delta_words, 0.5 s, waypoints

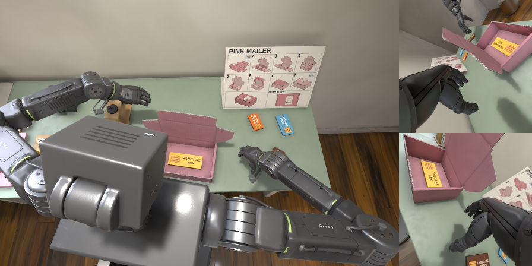R 187 915 257, 0 99 -12, -46 11 88, 72, tips 13 -3 104, 17 82 105, 3 82 105, -11 82 102, -23 82 89. L -238 811 470, 5 95 31, -100 2 9, 50, tips 12 -8 105, 17 -71 105, 3 -71 106, -10 -71 102, -23 -72 92. Base. Camera 1042, 0 92 39, 100 0 0

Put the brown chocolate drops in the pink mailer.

R right 151 down 62 away 52 tipaway 10 ccw 29 tipleft 1 close 1t500500500i500500500m500500500r500500500l500500500 L right 0 open 1t500500500m500500500r500500500l500500500
